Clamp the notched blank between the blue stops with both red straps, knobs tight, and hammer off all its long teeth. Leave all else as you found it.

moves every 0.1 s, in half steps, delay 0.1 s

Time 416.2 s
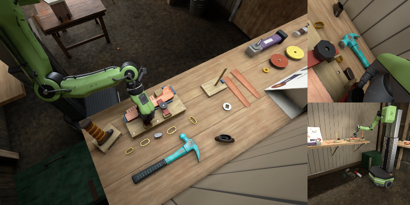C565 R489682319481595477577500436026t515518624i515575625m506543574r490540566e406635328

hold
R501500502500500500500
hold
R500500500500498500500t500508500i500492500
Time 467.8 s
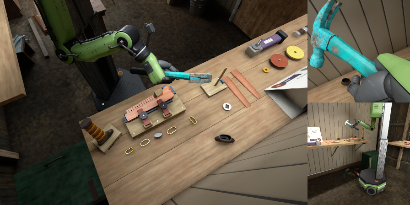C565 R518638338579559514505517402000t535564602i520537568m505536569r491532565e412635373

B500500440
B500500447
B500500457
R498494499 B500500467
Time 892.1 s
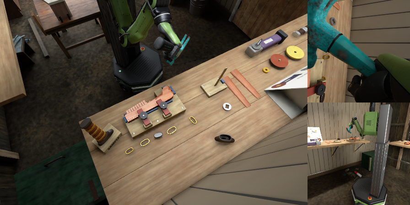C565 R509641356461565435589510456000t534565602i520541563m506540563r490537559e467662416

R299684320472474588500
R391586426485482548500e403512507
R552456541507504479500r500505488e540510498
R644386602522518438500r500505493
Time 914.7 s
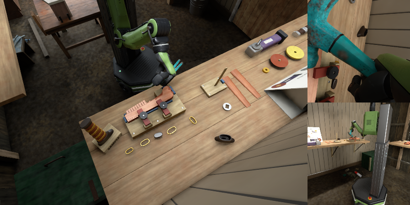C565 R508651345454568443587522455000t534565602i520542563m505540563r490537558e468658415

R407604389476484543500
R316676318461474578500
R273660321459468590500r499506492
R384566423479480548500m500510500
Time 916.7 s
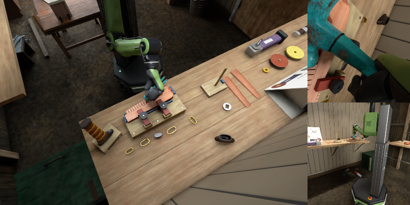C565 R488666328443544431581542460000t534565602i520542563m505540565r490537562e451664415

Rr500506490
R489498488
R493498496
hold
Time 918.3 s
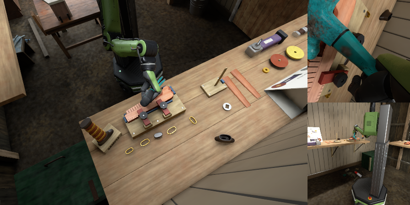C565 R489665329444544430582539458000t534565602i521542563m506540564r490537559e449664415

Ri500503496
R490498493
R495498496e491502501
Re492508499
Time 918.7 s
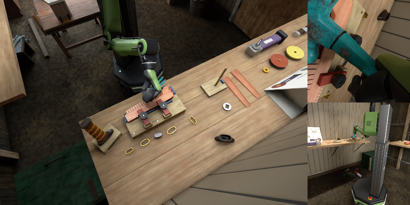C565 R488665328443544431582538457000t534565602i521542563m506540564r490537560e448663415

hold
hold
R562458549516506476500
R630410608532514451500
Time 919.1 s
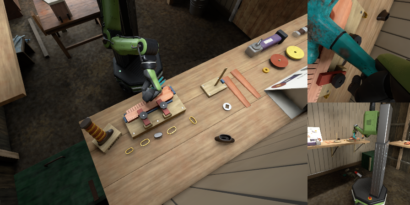C565 R488665329443545431582537457000t534565602i521542563m506540564r490537559e451662415

R664362652540516439500
R641366651539510449500
R533470529511498493500
R415600385479484540500i500504496
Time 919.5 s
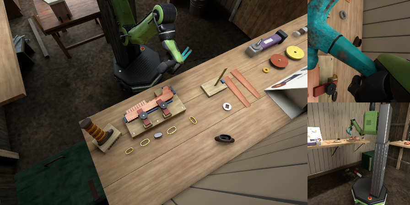C565 R516643356459576450588517455000t534565602i521541563m506539563r490537558e474655416

R318668312462474574500
R276656320458466585500m499510500
R386562424479478546500r500506493
R504490508501498498500r500504487
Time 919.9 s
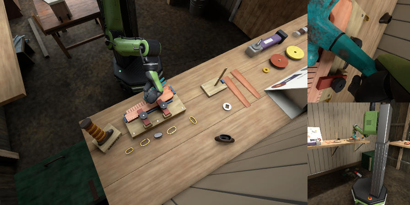C565 R488667328443546432581542460000t534565602i521542563m505540564r490537561e451662415

R487496488r500506491e481502500
Re490508499
R495502496
Re491506501
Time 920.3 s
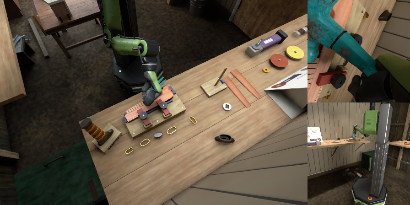C565 R488666327443545432582540458000t534565602i521542563m505540564r490537561e450661415

R491502495m500509498r499506489
hold
R493500496499496502500
R545472535511502487500
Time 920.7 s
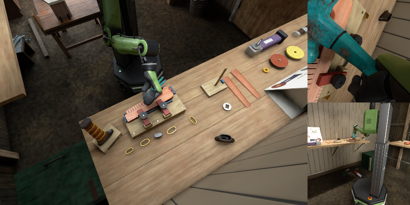C565 R488666327443545431582540458000t534565602i521542563m505540564r490537561e449659415

R617432594527508462500
R668384647538510447500
R672360673543508449500
R581442576521492488500
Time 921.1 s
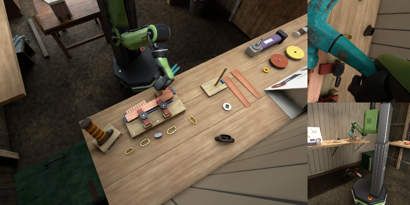C565 R511652348454570445587526459000t534565602i521542563m505540563r490537558e474654418

R459576424488468538500
R352654325464458573500e363554488
R290632314454460580500i499504496
R313566369457468564500r499506493e337508497
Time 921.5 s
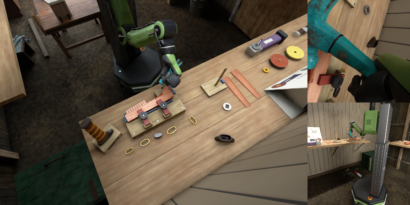C565 R498666331447547429583548471000t534565602i521542563m505539563r490537558e453659416

R473504493496492513500e477510499
R494496494496496501500
R491496489e490500499
Re497506497
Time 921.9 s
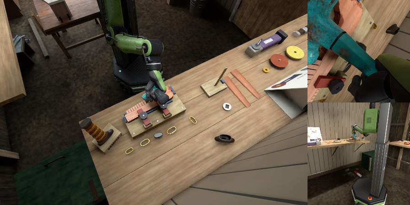C565 R492666327446541426580551469000t534565602i520542563m505540564r490537561e452657417

R497498497499496502500e499516496
R498498493r500506490e499514496
Ri500503496e499514496
Rr500506489
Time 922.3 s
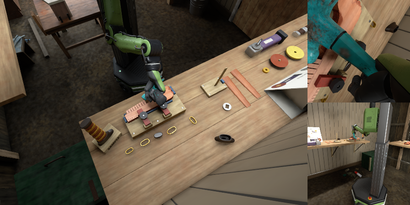C565 R492666328446541426581550469000t534565602i520542563m505540564r490537560e453659416

R524474518506502487500
R585424569518518457500e569484501
R634374620527530433500r499506491
R650348658538532426500i500504496
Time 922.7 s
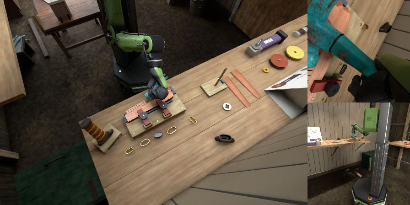C565 R497661332447551432584542466000t534565602i520542563m505540563r491537558e457656416

R589396603525520453500e586462506
R475534473495496509500e468514502
R369644358470478556500r499506492
R297676327462468580500
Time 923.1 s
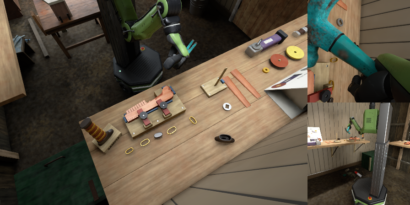C565 R509651345452565441587527460000t534565602i520541563m505539563r490537558e462657416

R292634356463464578500
R443530467488486524500m500510500e446508504
R495494496496498501500
hold
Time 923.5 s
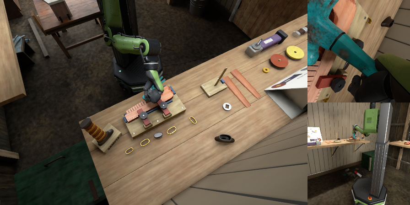C565 R490666328445543429582544463000t534565602i520542563m506540564r490537560e450659416

R490500493
R495500496
hold
R510488507501498496500
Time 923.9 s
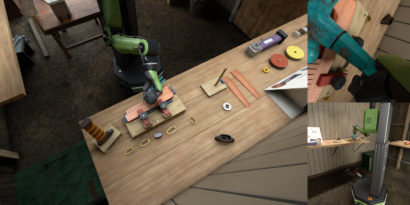C565 R489666328444544430582543461000t534565602i520542563m506540564r490537560e449659416

R569446553515508471500m499509499
R632396607529518446500i501503496
R667354651537520434500
R635368639533514448500
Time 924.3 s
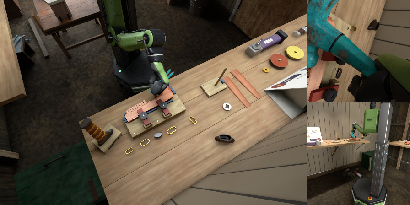C565 R501657337449560438586531459000t534565602i521542563m505540564r490537558e460657416

R515486517504498495500i500504496
R394618385474482542500
R306670325460472573500
R272642333457466583500e301526500
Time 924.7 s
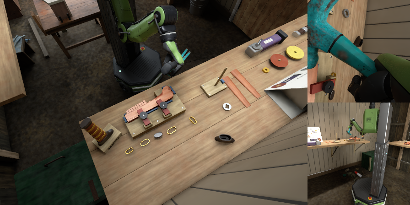C565 R501659338449557436586531459000t534565602i521542563m505540563r490537558e453658417

R386554430478480543500i499504496r500507493e399514500
R505492506500498500500
R487492488
hold
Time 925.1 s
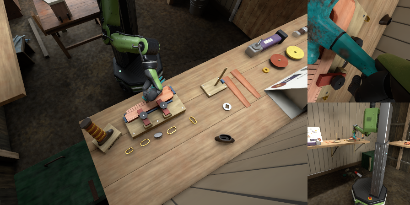C565 R488665328444543429582540460000t534565602i521542563m505540564r490537560e447658417

R492498498m500509498r499506490
Ri500503496
R500496500500496500500
R556470549508498482500
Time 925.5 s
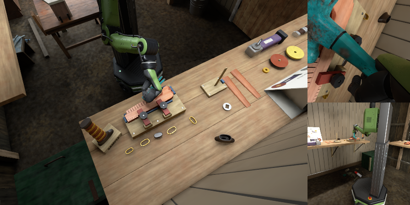C565 R488665328444543429582540460000t534565602i521542563m505540564r490537561e447658417

R628436618521500459500r500506490
R667402674531502443500e628506532
R657388688534502444500e640498534
R559466565512490489500r499506492
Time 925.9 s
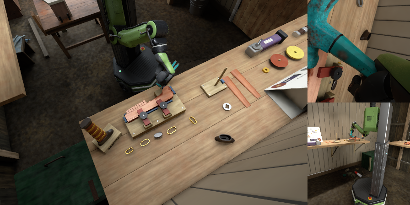C565 R512652353459566437590520462000t534565602i521542563m506540563r490537558e467659422

R442566392481474546500
R340636296463468583500
R287632298459466590500
R341576379471474564500
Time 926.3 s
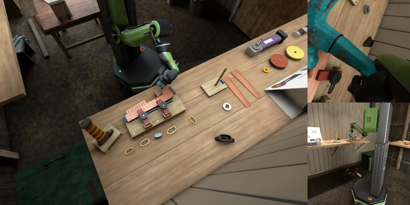C565 R495665331451540422584546471000t534565602i521542563m506540563r490537558e447660419

R501490509503500499500r499506487
Rm499509498r499506491
hold
hold
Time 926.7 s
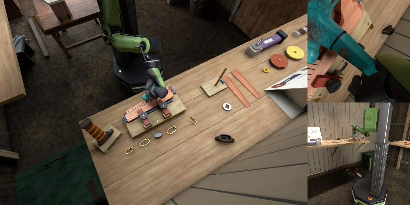C565 R492665329450536421583547470000t534565602i521542563m505540564r490537560e448660418

hold
R507494504503496499500
R569472553514502475500e551506510
R639442611528508450500m500509498e609510520
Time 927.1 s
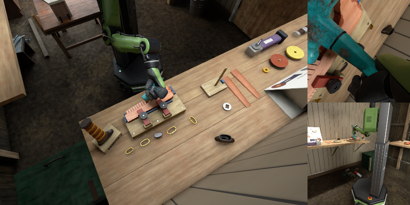C565 R493665330450537422583547470000t534565602i521542563m505540564r490537560e448659419

R681414658541510437500e650504528
R657402648539506449500
R524488518517496505500
R378584367488482563500
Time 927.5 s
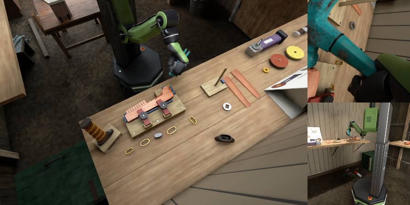C565 R524651357465568436594521472000t534565602i521542563m505540563r490537558e472658423

R293630292471474585500
R293612306466470575500
R431532440488486525500
R504492501498498499500
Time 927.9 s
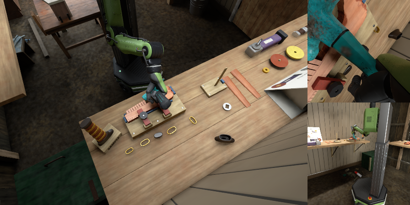C565 R495668328449541424580555476000t534565602i521542563m505540564r490537560e455657417

R490496491
R492498491
hold
R499500497499494502500
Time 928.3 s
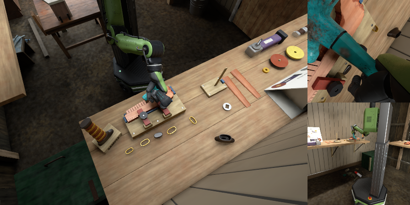C565 R494667327448540424580554474000t534565602i521542563m505540564r490537560e454657417

R503494503501494498500
R559462559514506477500e536496511
R625424628528518450500
R663388683541526435500r500506492
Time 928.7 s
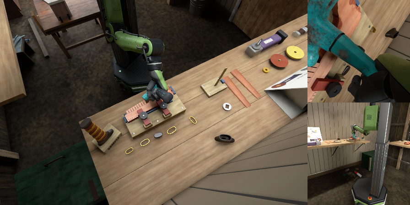C565 R500664335450549428585546473000t534565602i521542563m505540563r490537558e461656420

R642376683541524442500
R541462549514500490500
R429572379480472544500
R341640288463458578500
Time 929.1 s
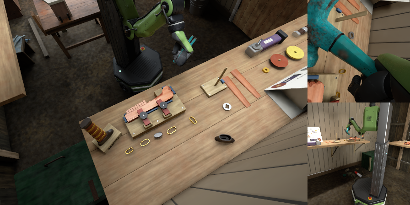C565 R518651355457567439590532472000t534565602i521541563m505539563r490537558e469654421

R299646294462454587500m500510500r499506493
R366582386478468558500
R523484528508500496500r499505489
R501492492497496495500r499506491 B500500499
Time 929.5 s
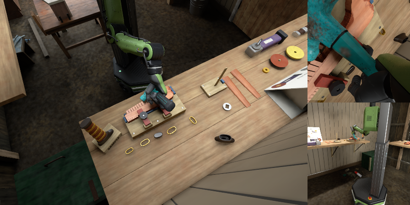C565 R494668327450537421577561480000t534565602i521542563m506540564r490537560e454655418

R500492494e498500499
Rr499506490e498506499
Re499520497
R503500499e499518497
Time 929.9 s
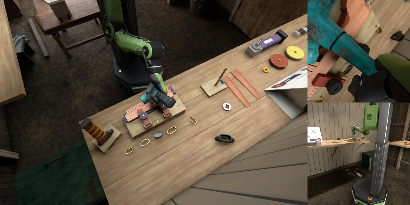C565 R494668326450538422578558478000t534565602i521542563m506540564r490537560e454653418

hold
R501500498
R526482525504502487500
R582438591511518453500e536514518
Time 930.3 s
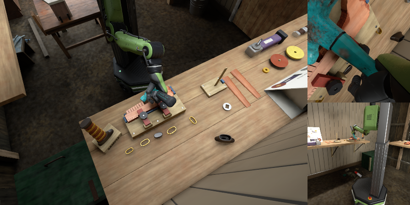C565 R494668326451537422578558479000t534565602i521542563m506540564r490537560e454653418

R624394657518530424500m499509499
R626376697528538412500
R571406640520528437500
R469512478493500502500
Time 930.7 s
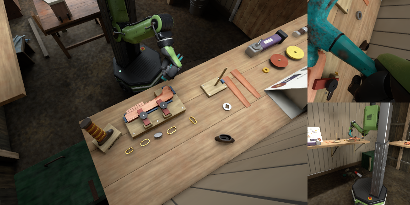C565 R516649357463568437592517464000t534565602i521542563m505540563r490537559e466657424

R378604331470478562500e390502476
R312644285465468592500e358498471
R298634318471464591500r500506491e372494480
R428538443489484534500e451496495
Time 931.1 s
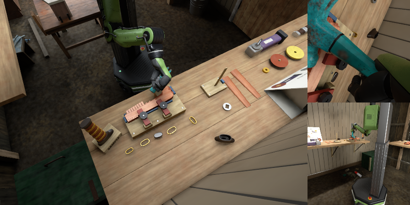C565 R489667327451535420583547470000t534565602i521542563m505540564r490537562e444655420

R501492498497496497500r500505488
Rr499506490e488498498
Re495506496
Re497518495
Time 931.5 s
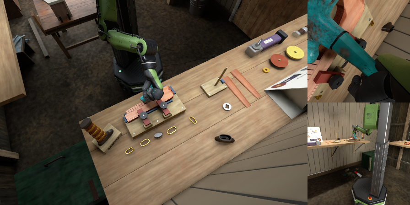C565 R489665328451536421584545469000t534565602i521542563m505540564r490537561e443653420

Re495516494
R490500493
hold
R499496502502496501500
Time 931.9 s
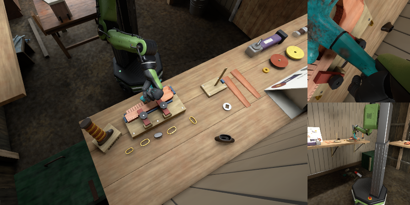C565 R489665328451536421584545469000t534565602i521542563m505540564r490537560e443653420

R560464555512504476500e535508509
R626422620523514447500e585520516
R657390673535520429500e622522524
R636380675536520434500e622502524
